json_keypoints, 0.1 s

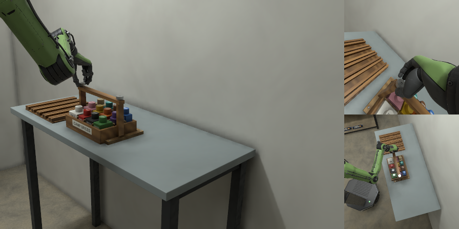R 480 -392 179, -4 -7 -100, 74 -68 2, 31, tips 14 23 124, 23 69 125, 7 70 125, -10 40 65. Base. Camera -1087 -492 557, 93 -18 -32, -17 -98 4
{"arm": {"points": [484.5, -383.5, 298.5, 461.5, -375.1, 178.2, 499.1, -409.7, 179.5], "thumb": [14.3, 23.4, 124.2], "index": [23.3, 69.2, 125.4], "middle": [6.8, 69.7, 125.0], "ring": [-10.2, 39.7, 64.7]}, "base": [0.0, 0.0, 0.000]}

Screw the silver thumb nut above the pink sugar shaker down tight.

{"arm": {"points": [487.7, -363.6, 295.8, 463.3, -382.2, 178.3, 497.4, -399.0, 180.0], "thumb": [15.3, 28.4, 124.2], "index": [24.1, 64.2, 125.3], "middle": [6.8, 64.7, 125.0], "ring": [-10.2, 39.7, 66.2]}, "base": [0.1, 0.0, 0.000]}
